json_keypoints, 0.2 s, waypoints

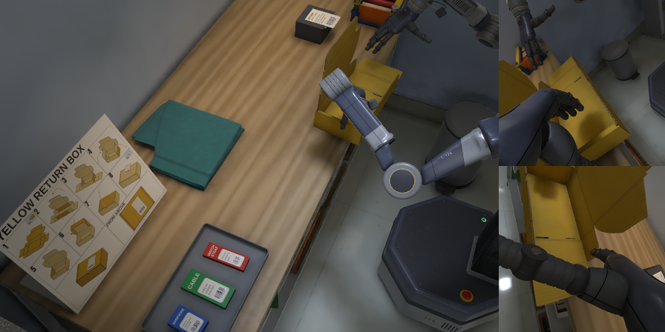R 462 -268 901, -10 -10 -99, 74 66 -14, 96, tips 122 1 31, 25 136 105, 4 153 102, -16 137 105, -33 114 95. L 499 119 902, -1 -1 -100, 17 99 -1, 81, tips 15 2 124, 21 -95 126, 4 -95 125, -13 -96 122, -28 -103 103. Base. Camera 312 1185 2008, 27 -54 -79, -90 -44 -1
{"right": {"points": [473.9, -256.2, 1019.9, 419.1, -306.3, 909.2, 504.5, -229.5, 892.9], "thumb": [122.1, 1.1, 31.0], "index": [25.4, 136.5, 104.8], "middle": [4.5, 153.4, 101.6], "ring": [-16.1, 137.5, 105.0], "little": [-32.7, 113.8, 95.2]}, "left": {"points": [499.8, 119.6, 1022.1, 507.2, 169.0, 901.7, 489.8, 69.0, 902.4], "thumb": [15.2, 1.7, 124.4], "index": [21.4, -94.7, 125.5], "middle": [3.7, -94.8, 125.5], "ring": [-12.9, -95.9, 121.8], "little": [-27.8, -102.9, 103.1]}, "base": [0.0, 0.0, 0.000]}

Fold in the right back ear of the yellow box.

{"right": {"points": [474.1, -256.2, 1019.5, 419.3, -306.4, 908.9, 504.7, -229.5, 892.6], "thumb": [121.7, 0.4, 31.7], "index": [25.5, 136.4, 104.9], "middle": [4.5, 153.4, 101.5], "ring": [-16.0, 137.4, 105.1], "little": [-33.4, 115.4, 93.7]}, "left": {"points": [501.5, 114.8, 1027.9, 498.8, 163.5, 907.0, 496.1, 61.6, 909.0], "thumb": [15.4, 2.3, 124.4], "index": [21.4, -94.9, 125.5], "middle": [3.7, -94.8, 125.2], "ring": [-12.9, -96.1, 121.8], "little": [-27.8, -100.4, 104.6]}}
